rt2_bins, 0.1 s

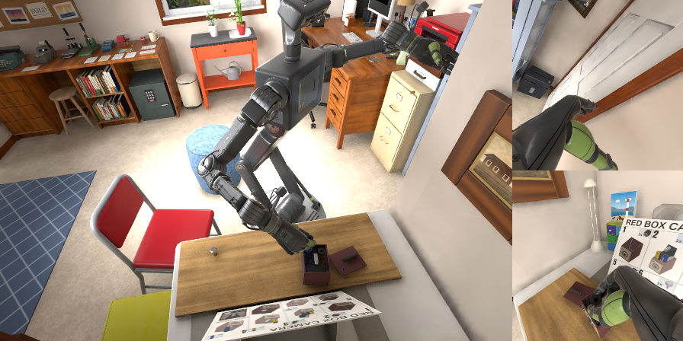R 388 -470 176, 23 62 -75, 94 -35 0, 8, tips 15 31 125, 15 64 125, 7 44 65, -10 43 58, -21 41 52. L 539 124 552, 73 -65 -20, -60 -75 26, 96, tips 15 12 123, 21 -106 124, 4 -106 125, -13 -107 122, -28 -104 102. Base. Camera 578 -901 939, -48 53 -69, 79 61 -8

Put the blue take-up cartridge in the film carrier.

0 128 128 122 128 128 128 255 128 128 128 128 128 128 128 128 128 128 128 128 128 128 128 128 128 128 128 128 128 0 128 128 128 128 128 128 128 128 128 128 128 128 128 128 128 128 128 128
